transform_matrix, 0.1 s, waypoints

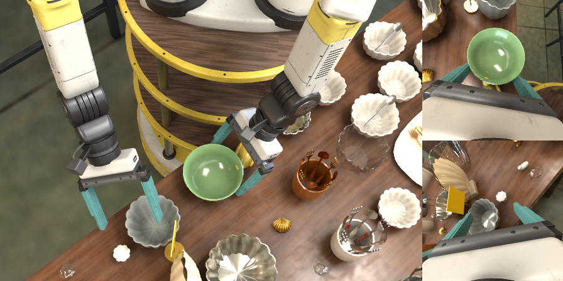R 626 -162 69, 59 34 -73, 14 -93 -33, 110. L 480 28 31, 27 -39 -88, -82 -57 0, 110. Camera 901 -15 1103, -41 0 -91, -9 99 4
right matrix: 0.791 0.141 0.595 0.626 -0.091 -0.935 0.344 -0.162 0.605 -0.326 -0.727 0.069; gripper: 0.110
left matrix: 0.503 -0.820 0.274 0.480 -0.721 -0.573 -0.390 0.028 0.477 -0.002 -0.879 0.031; gripper: 0.110

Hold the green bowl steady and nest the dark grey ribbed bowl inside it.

right matrix: 0.792 0.149 0.591 0.635 -0.081 -0.935 0.344 -0.168 0.604 -0.321 -0.729 0.067
left matrix: 0.500 -0.821 0.274 0.480 -0.719 -0.570 -0.397 0.028 0.483 0.001 -0.876 0.031
